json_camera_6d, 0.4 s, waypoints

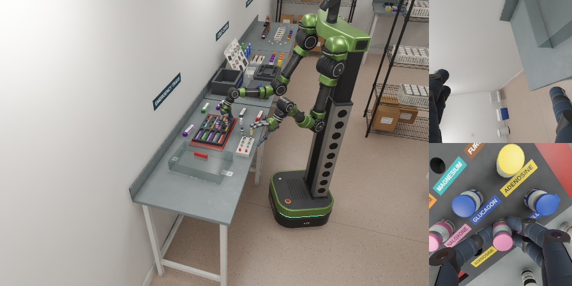R 87 -158 2353, 4 78 63, 82 -38 42, 15, tips 0 -16 145, 12 16 146, -12 16 146. L 237 -44 1767, -82 55 -16, 32 66 68, 126, tips 0 75 145, 12 -74 147, -12 -74 147. Base. Camera 1364, -2 -79 -61
{"right": {"position": [0.087, -0.158, 2.353], "rotation": [-0.564, -0.500, 0.658, 0.825, -0.381, 0.418], "gripper": 0.015, "thumb": [0.000, -0.016, 0.145], "index": [0.012, 0.016, 0.146], "middle": [-0.012, 0.016, 0.146]}, "left": {"position": [0.237, -0.044, 1.767], "rotation": [-0.478, -0.506, 0.718, 0.317, 0.663, 0.679], "gripper": 0.126, "thumb": [0.000, 0.075, 0.145], "index": [0.012, -0.074, 0.147], "middle": [-0.012, -0.074, 0.147]}, "base": [0.000, 0.000, 0.000]}

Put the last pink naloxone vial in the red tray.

{"right": {"position": [0.087, -0.158, 2.354], "rotation": [-0.564, -0.500, 0.657, 0.825, -0.381, 0.418], "gripper": 0.015, "thumb": [0.000, -0.017, 0.145], "index": [0.012, 0.017, 0.146], "middle": [-0.012, 0.017, 0.146]}, "left": {"position": [0.237, -0.043, 1.767], "rotation": [-0.478, -0.507, 0.718, 0.317, 0.663, 0.679], "gripper": 0.126, "thumb": [0.000, 0.075, 0.145], "index": [0.012, -0.074, 0.147], "middle": [-0.012, -0.074, 0.147]}, "base": [0.000, 0.000, 0.000]}
